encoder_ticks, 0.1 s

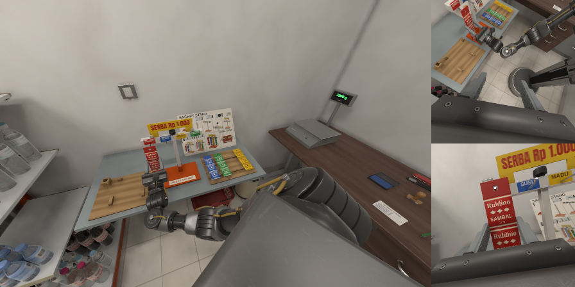R joints 28 -2 -37 57 67 8 -166, 703 -253 204, 83 -47 30, -50 -86 1, 56. L joints 118 38 -104 95 -54 45 -115, 532 141 449, -12 -61 -78, -98 19 0, 70. Torso joints 826. Base. Head -49 38. Camera 108 -65 735, 52 -59 -61, -75 -66 0
2372,2024,1622,2692,2806,2133,159,56,3388,2477,865,3134,1432,2559,743,70,826,0,0,2048,1496,2477

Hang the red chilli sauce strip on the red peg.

2392,2015,1639,2634,2796,2159,190,52,3388,2477,865,3134,1432,2559,743,70,826,0,0,2048,1498,2477
